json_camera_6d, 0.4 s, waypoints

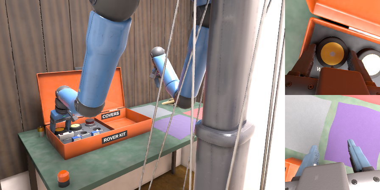R 128 -57 1269, 20 75 63, 90 11 -42, 63. L -427 180 1076, -28 84 47, 68 -17 71, 69. Base. Camera 492, 1 -97 -24
{"right": {"position": [0.128, -0.057, 1.269], "rotation": [0.388, -0.647, 0.656, 0.900, 0.112, -0.422], "gripper": 0.063}, "left": {"position": [-0.427, 0.180, 1.076], "rotation": [-0.676, -0.518, 0.524, 0.682, -0.170, 0.711], "gripper": 0.069}, "base": [0.000, 0.000, 0.000]}

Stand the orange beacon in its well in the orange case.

{"right": {"position": [0.128, -0.057, 1.269], "rotation": [0.388, -0.647, 0.656, 0.900, 0.112, -0.422], "gripper": 0.063}, "left": {"position": [-0.422, 0.137, 1.056], "rotation": [-0.675, -0.519, 0.524, 0.682, -0.170, 0.711], "gripper": 0.069}, "base": [0.000, 0.000, 0.000]}
